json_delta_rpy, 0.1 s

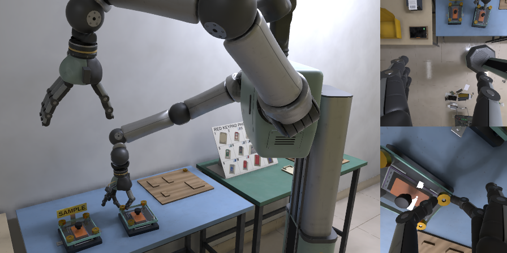R 605 -244 843, 0 -1 -100, 92 -39 0, 22, tips 0 -20 144, 23 84 142, 0 20 146, -23 87 141. L 592 258 1387, 20 -17 -97, -87 -49 -9, 126, tips 0 76 145, 23 -74 147, 0 -74 147, -23 -74 147. Base. Camera 337 1012 1588, -2 -96 -29, -100 1 1

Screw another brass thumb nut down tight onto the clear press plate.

{"right": {"position": {"x": 0.3, "y": 0.1, "z": 0.0}, "rotation": {"roll": 0.3, "pitch": 0.1, "yaw": 9.8}, "grip": 0.19}}
